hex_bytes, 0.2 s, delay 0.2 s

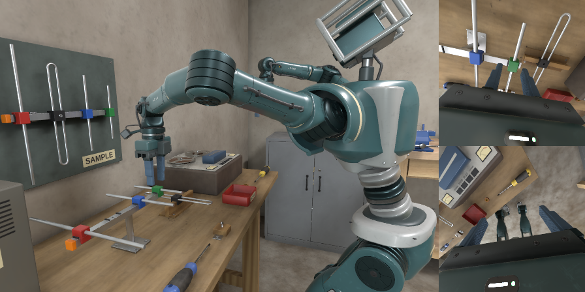R 207 61 1131, 0 100 0, 75 0 67, 110. L -192 224 712, 0 100 -1, 38 1 93, 40. Base. Camera 366, 0 18 98, 100 2 0

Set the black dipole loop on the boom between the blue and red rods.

8008008008008008000008039A290C800800800A3A800800800
